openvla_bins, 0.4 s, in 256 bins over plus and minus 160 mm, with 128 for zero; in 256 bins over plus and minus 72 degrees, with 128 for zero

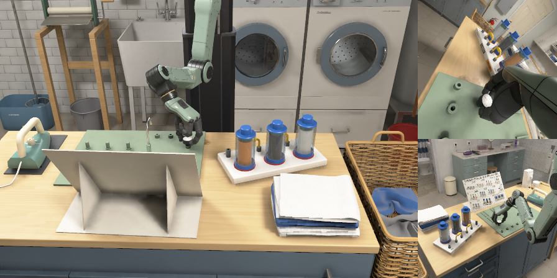R -82 -1 1608, -5 92 40, 89 22 -40, 31, tips 19 31 149, 31 80 150, 8 80 150, -13 48 76. Camera 1725, -2 -86 -51

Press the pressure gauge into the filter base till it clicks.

130 114 120 128 128 128 35 129 129 128 128 127 128 128 128 128 128 129 125
